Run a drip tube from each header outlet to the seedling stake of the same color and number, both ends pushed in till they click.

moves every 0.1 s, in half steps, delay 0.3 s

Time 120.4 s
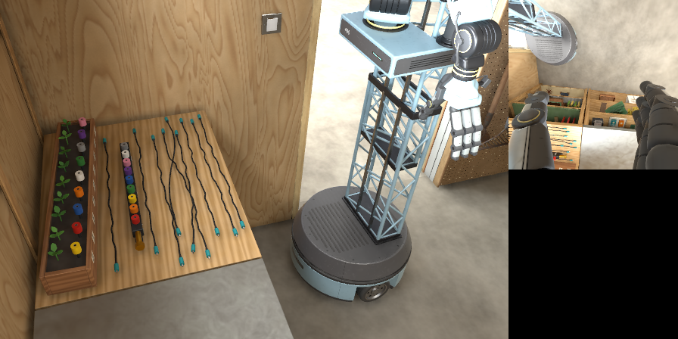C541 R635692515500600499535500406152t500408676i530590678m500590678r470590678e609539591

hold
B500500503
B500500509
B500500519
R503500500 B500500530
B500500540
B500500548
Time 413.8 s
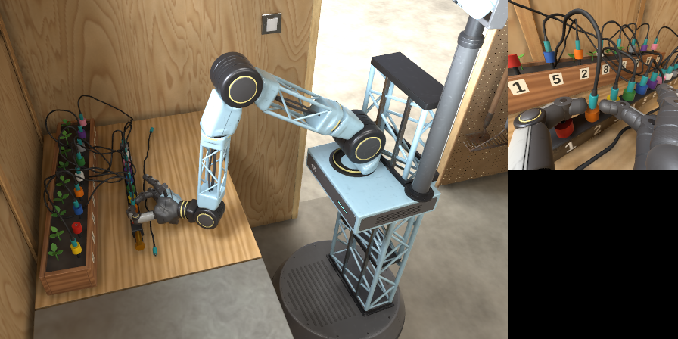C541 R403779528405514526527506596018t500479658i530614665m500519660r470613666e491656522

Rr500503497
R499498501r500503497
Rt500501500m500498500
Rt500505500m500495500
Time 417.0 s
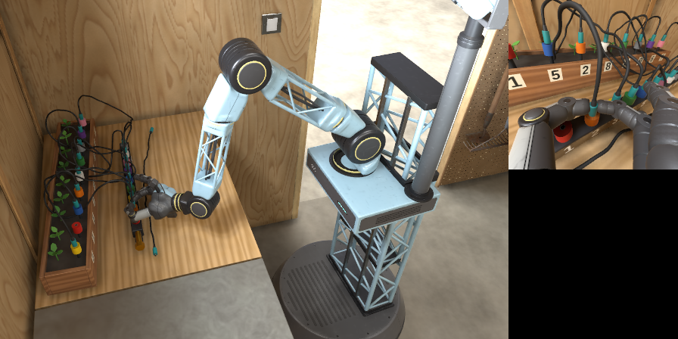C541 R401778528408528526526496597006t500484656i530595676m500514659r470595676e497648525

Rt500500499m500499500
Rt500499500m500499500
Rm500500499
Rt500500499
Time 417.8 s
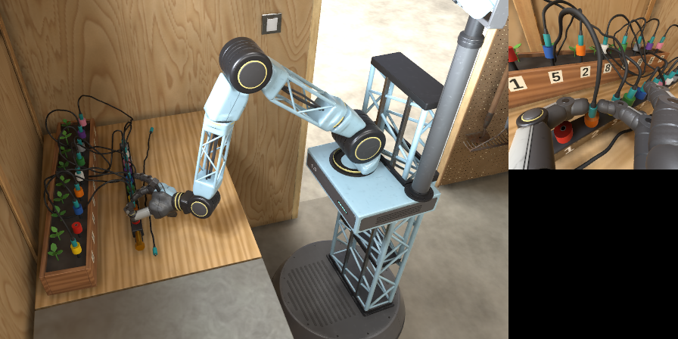C541 R401777529407527526526497597012t500481656i530595676m500516660r470595676e497647525

Rt500499500i500510495m500502500r500510495
R506500497t500498501i500517491m500503501r500517491
R516500496t500494501i500517490m500506501r500517490
R524496494t500491501i500516489m500509500r500516489
R530490491500500497500t500489501i500513490m500511500r500514490
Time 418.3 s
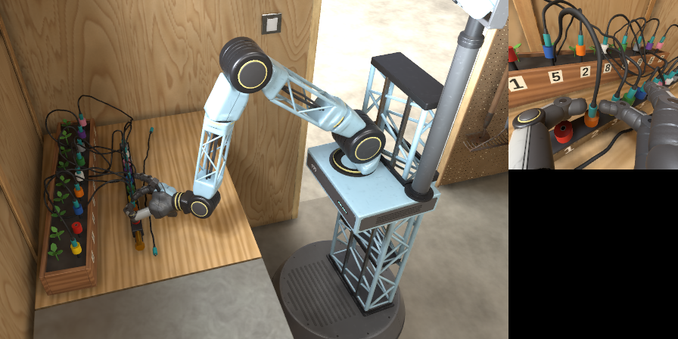C541 R401777528407527526526497597018t500478656i530600673m500519659r470600674e497647525

R530482491499500493500t500488503i500510492m500512502r500510492
R524474494496500487500t500488508m500512508r500506495
R519468497495500486500t500488512i500503498m500512513
R517466495495500483500t500489514m500510514
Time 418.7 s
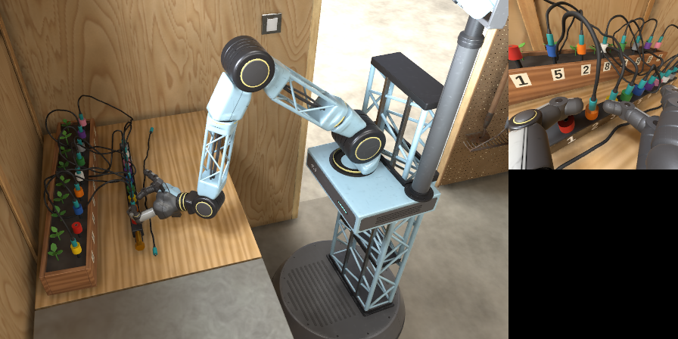C541 R407776527408529526526496597037t500469658i530620661m500530660r470621660e501644524

R517464495495502483500
R516464494495502483500
R517464495495500483500
R516466496495500483500
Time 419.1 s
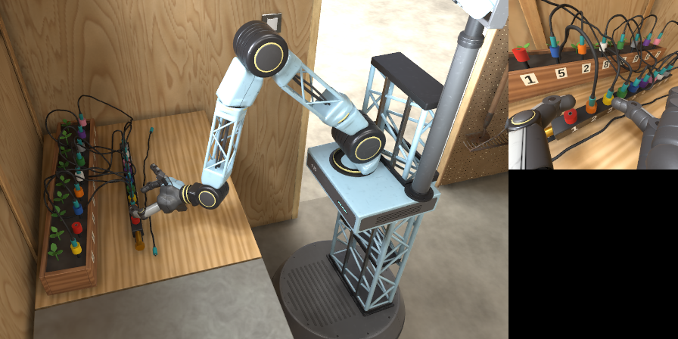C541 R411770526411538525525497597065t500456669i530625657m500544673r470624657e508636528

R516464496497500481500
R516462494495500480500
R519458494495502480500
R522456494494502478500
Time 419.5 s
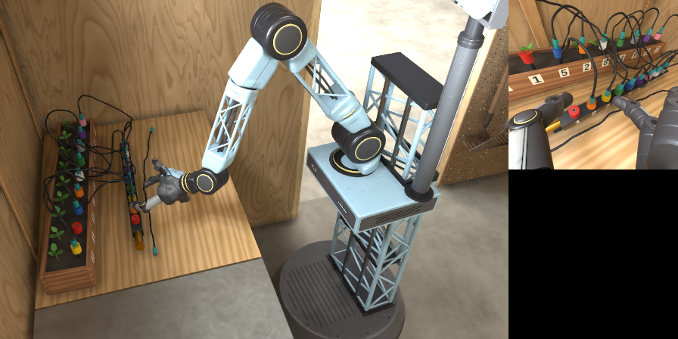C541 R415762525417550524526497597071t500452675i530624657m500546677r470625657e522624533

R522454494493500477500
R510446502492500483500
R492438515492500494500
R475450517491498505500
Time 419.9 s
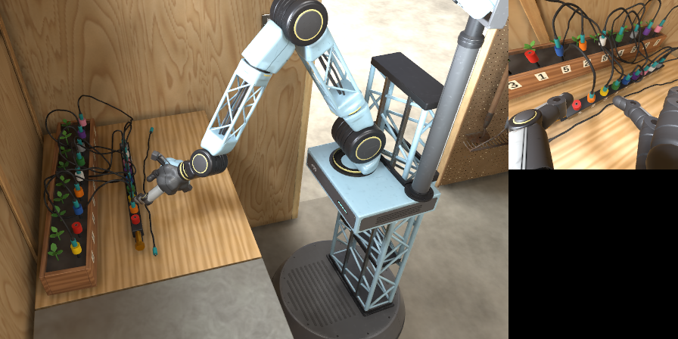C541 R419754524425563522526497596070t500453675i530624657m500546677r470625657e535616536

R466474507487494512500
R461492495485492516500
R452494492482490513500t500503495m500497495
R440490490474488507500t500507490m500493490
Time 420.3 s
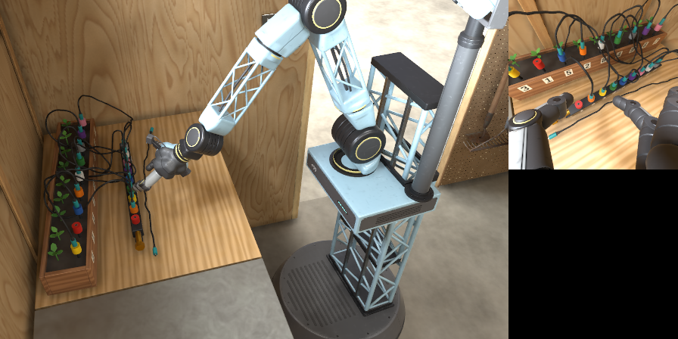C541 R417743526426565517525502597070t500453675i530624657m500546677r470625657e541613540

R431486493469490499500t500509485m500491485e469510534
R431482498468492489500t500510487m500491488e473510533
R443478497468492480500t500508492m500491493
R463480501470494476500m500490498
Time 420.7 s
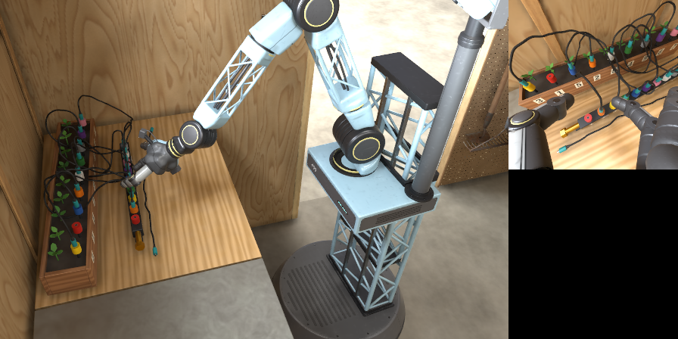C541 R407741524421561505518516597062t500456670i530624657m500541672r470625657e537614545

R482482495472494472500t500503499m500490499
R502486482475498469500t500503501m500495500
R518490475476500468500t500505502m500495500e498502477
R532498473482506465500t500506501e501500475
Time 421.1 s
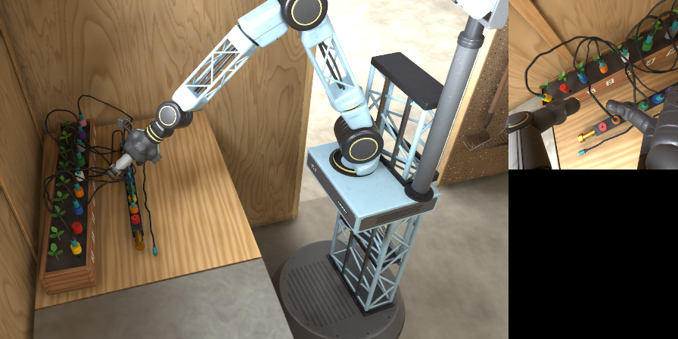C541 R396738523431571485518537591036t500468656i530624657m500527660r470625657e532616550

R541504476487512465500e503502465
R548510470492516464500t500504500
R554514467495518464500t500499500
R555518469499518463500t500504498i500498501m500491496r500497503
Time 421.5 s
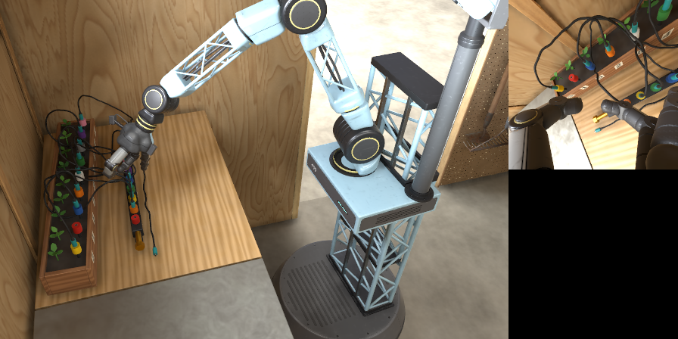C541 R401736518449582474530545584025t500473658i530624657m500522660r470625657e533616543

R557522464502518463500t500501500i500500499m500500501r500500499
R556528460503518465500t500503499i500500499m500497499r500499500
R550534460503518465500t500501501i500502498m500504502r500501498
R543544458504518463500r500503497
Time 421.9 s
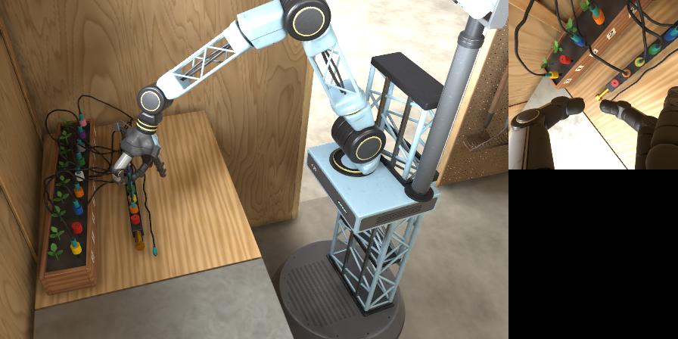C541 R412740512468592476551538577018t500475657i530623659m500517658r470624658e533617535

R535556455506518462500i500501500m500503501r500503497
R525568450506518465500
R518580451507518466500r500503497
R513590458506518471500r500503497
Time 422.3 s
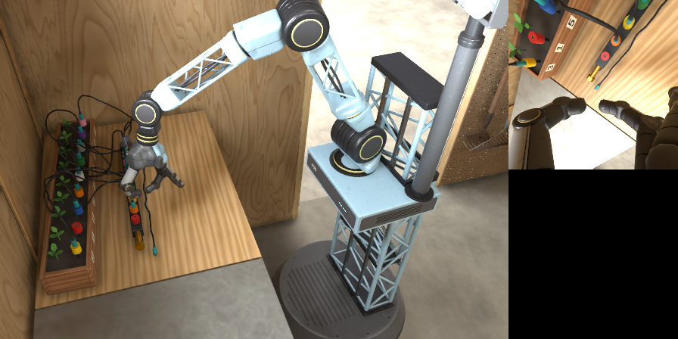C541 R423747503490598482569520570020t500477658i530625656m500520660r470619662e528622525

R509592462505514476500r500503497
R505578476504510483500
R502560487502506490500r500505496
R502538496r500506495
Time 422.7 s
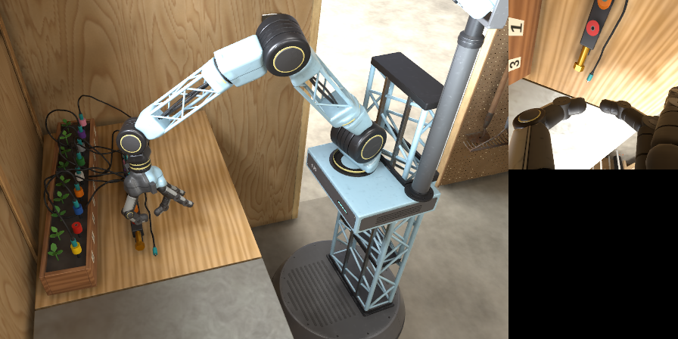C541 R427765494510599486580500560021t500477658i530625657m500521660r470617664e515635514

R501522499r500506495
R501510499r500505496
Rr500505496
Rr500504496
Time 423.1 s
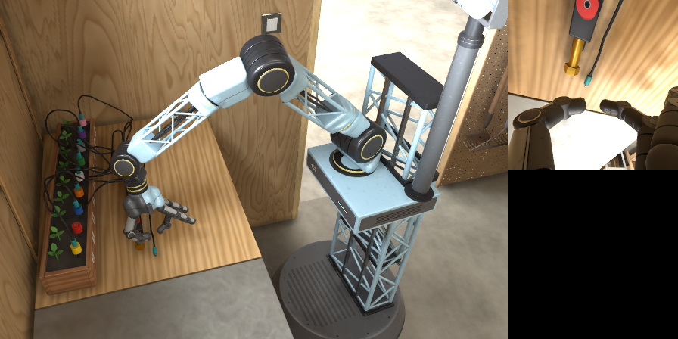C541 R428776491516598487582494557021t500477658i530625657m500521660r470618663e510640511

hold
R499502501t500498500m500502500r500503497
R497518500500498500500m500503500r500503497
R494538497t500498500
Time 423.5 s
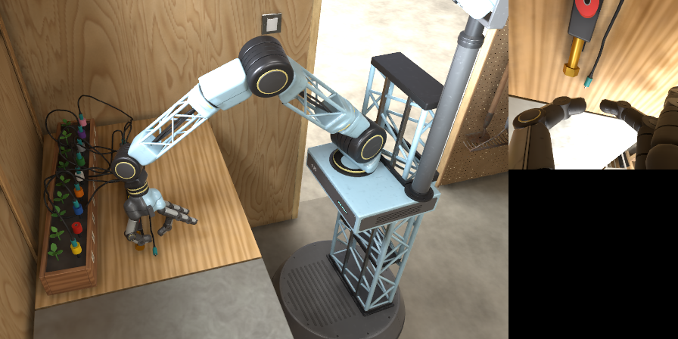C541 R428777491516598487582494557021t500477658i530625657m500521660r470622660e510641511

R490560495499496499500
R492570497499496499500r500503497
R503560506
R515538511500498503500r500503497
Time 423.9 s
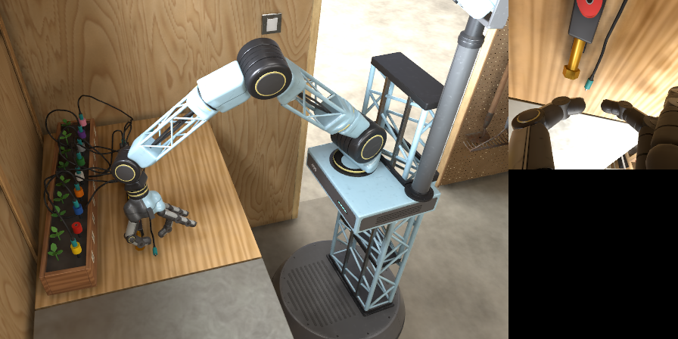C541 R427782491516598487581494558025t500475658i530625657m500523660r470620661e506645510

R519520515r500503497
R515512513r500503497
R508512509r500503497
R503510503r500503497
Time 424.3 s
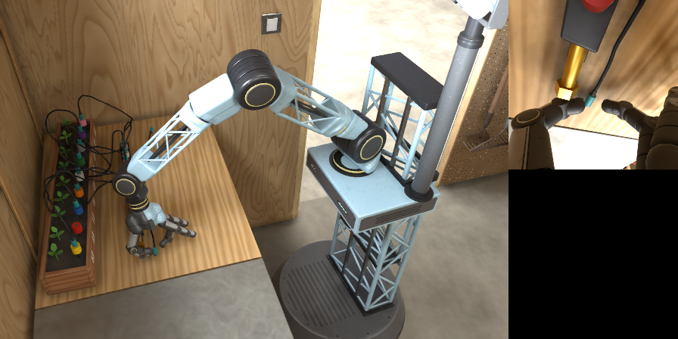C541 R428793492516598487580494560026t500475658i530625657m500524660r470619662e503648510

hold
Rt500499501m500499500r500509493
Rt500503501m500496500
Rt500504501m500495500
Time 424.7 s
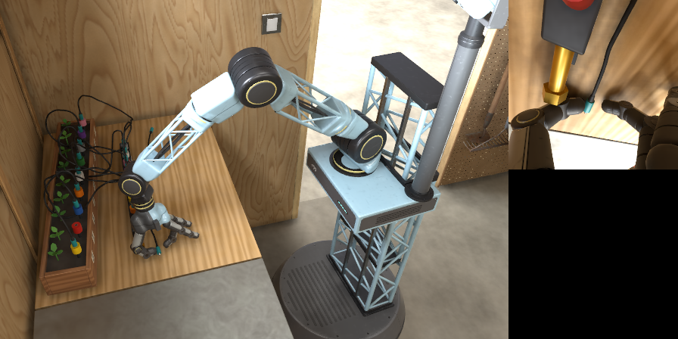C541 R429795493516598487580495560025t500475657i530625657m500524660r470616665e503648510

Rm500495500
Rt500503501m500495500
Rt500502501m500495500
Rt500503501m500495500
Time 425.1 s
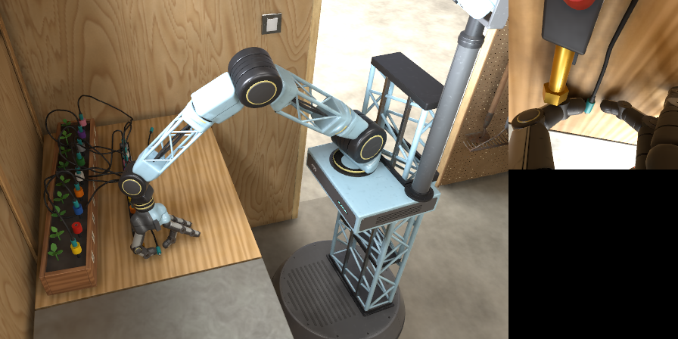C541 R429795493515598487580495560019t500477657i530625657m500520660r470623659e503648510

Rt500503501m500495500
Rt500503501m500495500
Rt500504498i500499501m500491495r500500499
Rt500513492i500496503m500478484r500497502
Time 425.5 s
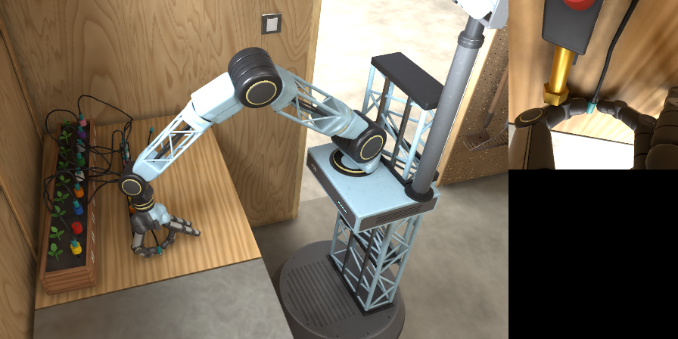C541 R429795493515598487580495560011t500480657i530625657m500514660r470623658e503648510

Rt500521486i500493506m500467473r500494505
Rt500522485i500493506m500467473r500494505
Rt500523486i500492506m500466474r500495504
Ri500492506r500495503
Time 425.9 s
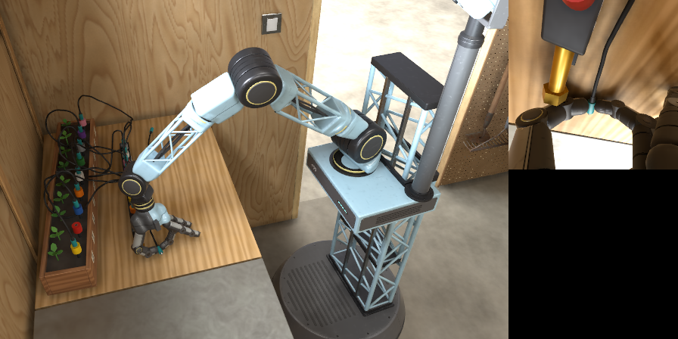C541 R429795493516598487580495560006t500482656i530622660m500511658r470618663e503648510

Rt500523485i500492506r500496503
Ri500492506m500466473r500497502
Rr500496503
R500500500i500492506r500498501
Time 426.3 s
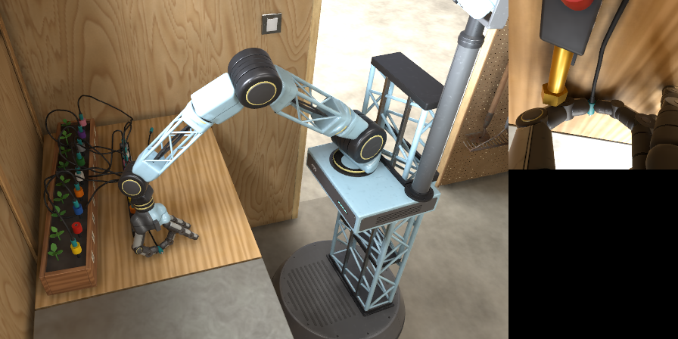C541 R429795493516598488580494560005t500482656i530618663m500510659r470610669e503648509

R500492500
R501474499497500500500
R503454500i500493505m500465472r500497502
R517432506496498501500t500521485i500495503m500467474r500495503
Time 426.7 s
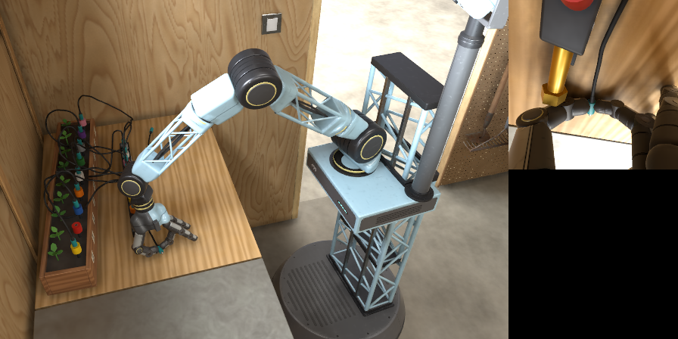C541 R429794493517598488580494560005t500483657i530616665m500511659r470607671e503648509

R536414513496492501500t500519488i500494504m500471479r500493504
R557406518494488500500t500516490i500493504m500475483r500493504
R567408520494488500500t500513493m500480488r500494503
R573412520493486501500t500514492i500499500m500478486r500498501
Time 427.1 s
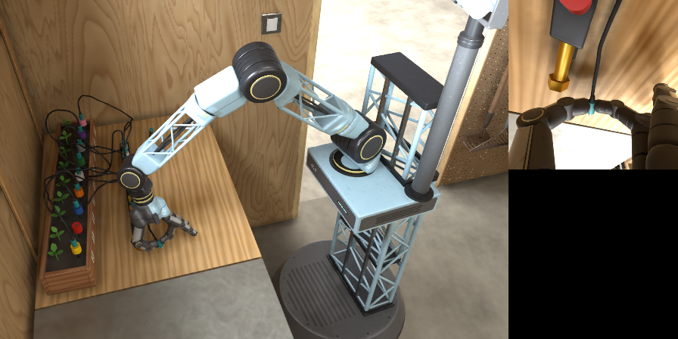C541 R432784494516598486579495561005t500483657i530607671m500511659r470604673e510639513

R577414519492486500500t500517489i500499500m500474482r500501499
R578414518492486500500t500519487m500471479r500501499
R577414519492484500500t500521485i500497501m500468475
R577412519492484500500t500523484i500497501m500465472r500499500
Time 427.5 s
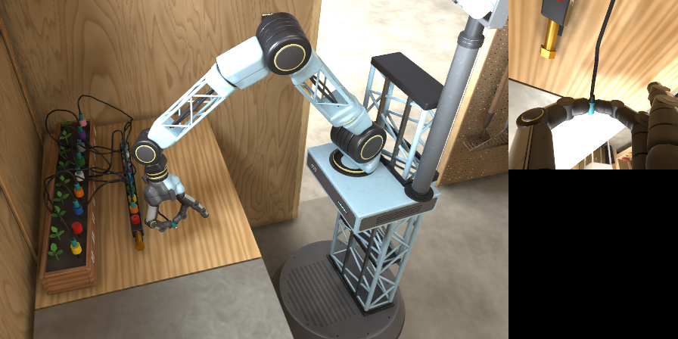C541 R446765498516597483573500568005t500482657i530602674m500510659r470598676e527624522

R576412518492484500500i500497501r500498500
R574412516492484500500t500525483i500496501m500464471r500498501
R571410516492484500500i500497501r500497501
R570406517490486501500
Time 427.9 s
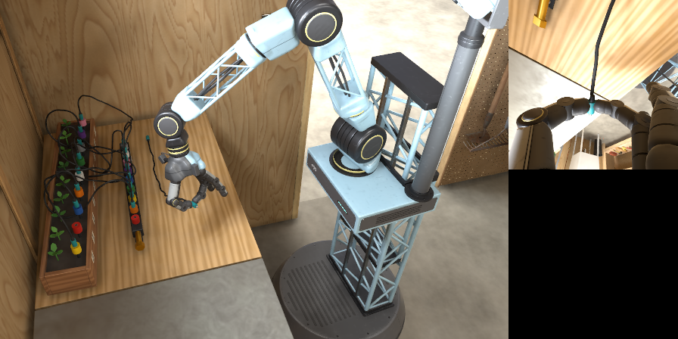C541 R462746502517596478566505575005t500483657i530598675m500510659r470598675e546612534

R569406519490486501500
R567406520490484501500
R566406521491482502500
R563404524491482505500
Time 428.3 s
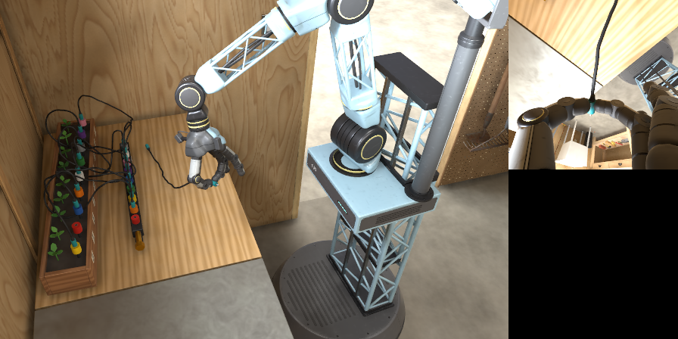C541 R477727505518595474558512581004t500483657i530595676m500511660r470594676e566605546

R562404527490480509500
R546412526489478515500
R517424522489476521500
R477452510490476528500
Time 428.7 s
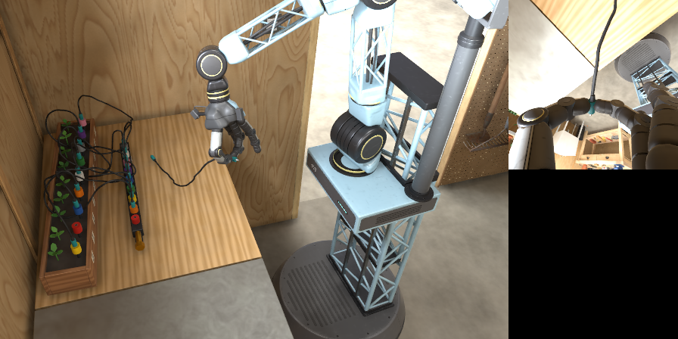C541 R490708510517594470547520586004t500483657i530595676m500511660r470594676e587602559

R436484496493480531500
R409510486496486531500
R395526480499492531500
R395536480499496531500
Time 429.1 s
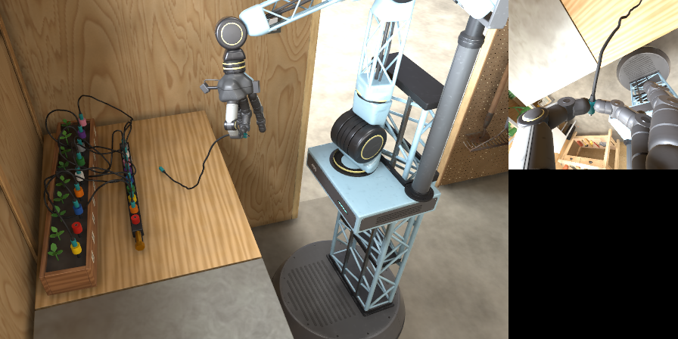C541 R491695513506593465527533590004t500483657i530595676m500511660r470594676e595603564

R395540480500498530500
R396544481503500530500
R396548481504500531500
R399550484506502530500
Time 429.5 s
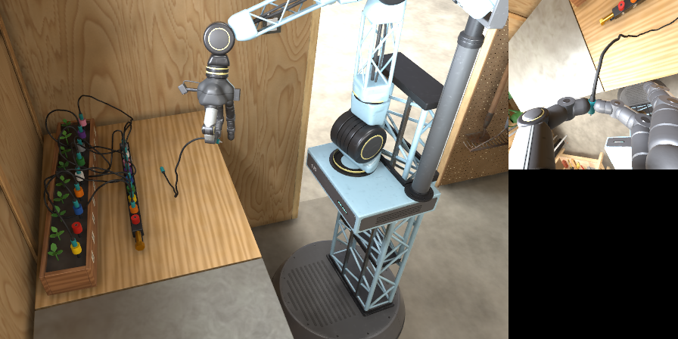C541 R469700510488592463514538591004t500483657i530595676m500511660r470594676e584602557

R397550485507504531500
R397554485508506533500
R400554486510506534500
R402554484510506534500
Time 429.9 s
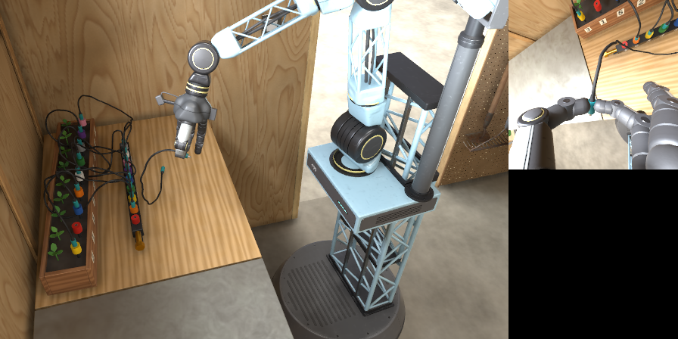C541 R447710506471590466505537593004t500483657i530595676m500511660r470594676e571604549

R402556484511508536500
R405554482511510539500
R408550479512510540500
R413544479511512542500
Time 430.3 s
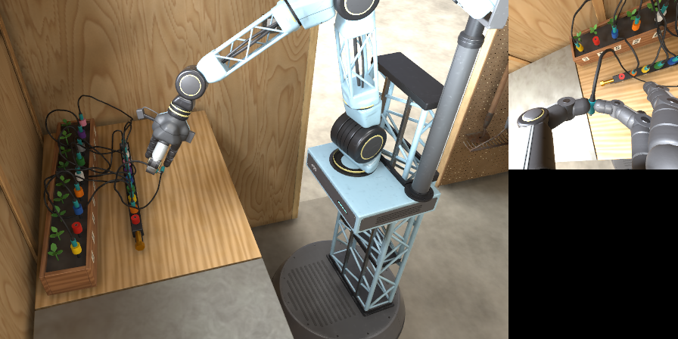C541 R428719503453584473501532595004t500483657i530595676m500511660r470594676e561606543

R419540479511512542500
R424538480511512542500
R426534478511512542500
R427532480511512542500
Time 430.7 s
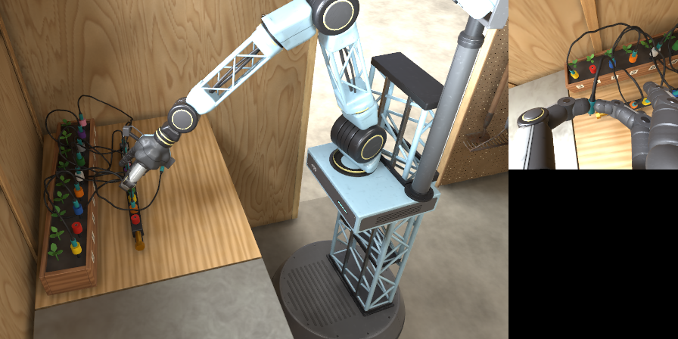C541 R406730499428568484500522597004t500483657i530595676m500511660r470594676e543613530

R430530483512512540500
R437530484514512539500
R440530485514512539500
R444534486514512539500
